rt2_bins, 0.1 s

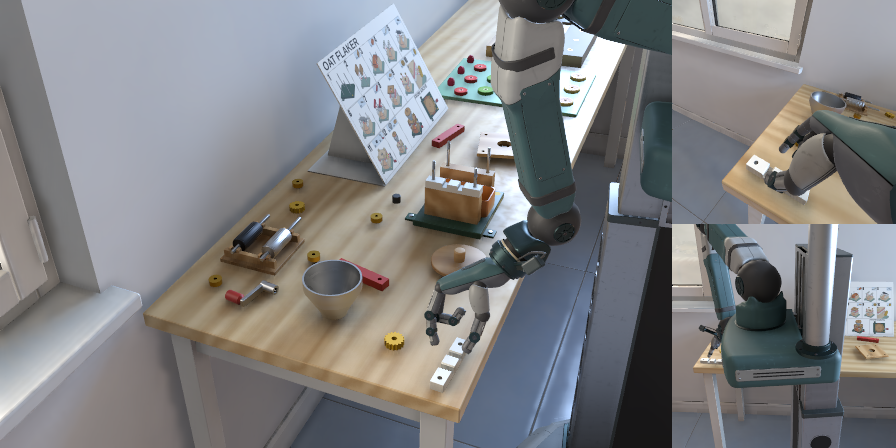R 285 -345 58, 50 -5 -86, -9 -100 1, 20, tips 15 22 124, 16 72 126, 6 43 74. Base. Camera 1166 -209 849, -79 -28 -54, -30 95 -5

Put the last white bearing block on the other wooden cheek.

0 128 128 127 128 128 128 200 128 128 128 128 128 128 128 128 128 128 128 128
